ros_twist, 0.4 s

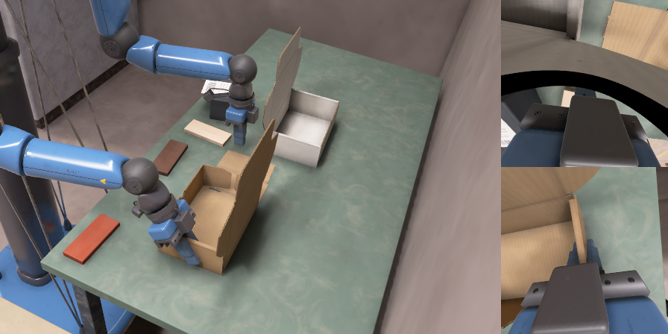R 501 -128 29, 56 0 -83, 1 -100 0, 13. L 437 280 33, 5 0 -100, 0 -100 0, 0. Base. Camera 777 -708 888, -21 71 -67, 92 37 9

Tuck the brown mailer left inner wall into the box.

right_twist: {linear: {x: 0.000, y: 0.000, z: 0.000}, angular: {x: 0.00, y: 0.00, z: 0.00}}
right_gripper: {position: 0.004}
left_twist: {linear: {x: 0.004, y: 0.001, z: -0.010}, angular: {x: 0.00, y: 0.02, z: -0.04}}
left_gripper: {position: 0.000}
cmd_vel: {linear: {x: 0.000, y: 0.000}, angular: {z: 0.000}}
